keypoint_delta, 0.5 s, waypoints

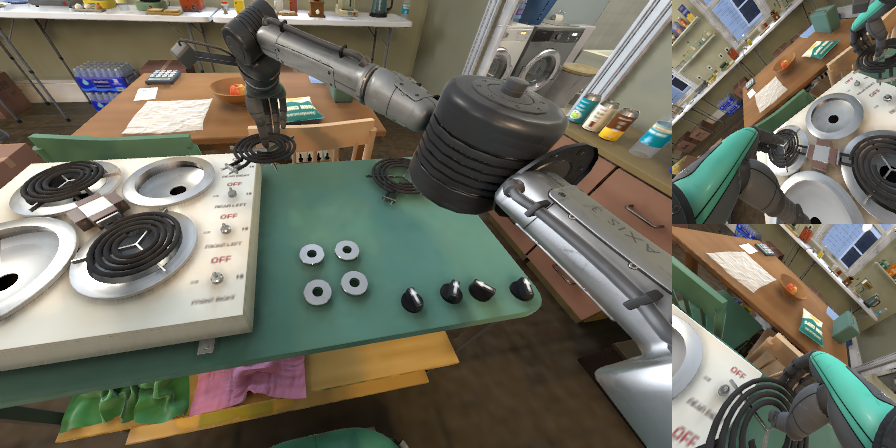R -147 266 514, 1 100 -3, -22 3 97, 38, tips 15 20 124, 20 74 125, 4 73 125, -12 71 121, -28 70 109. L -444 171 254, 0 100 0, 17 0 -99, 96, tips 15 12 123, 21 -106 124, 4 -106 125, -13 -107 122, -28 -104 102. Base. Head -10 33. Camera 1194, 3 73 68, 100 -4 0

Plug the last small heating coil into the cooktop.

R500499499497500515503499486t501539485i500477494m500489497r501494498l500500500 L500499499 B500618500
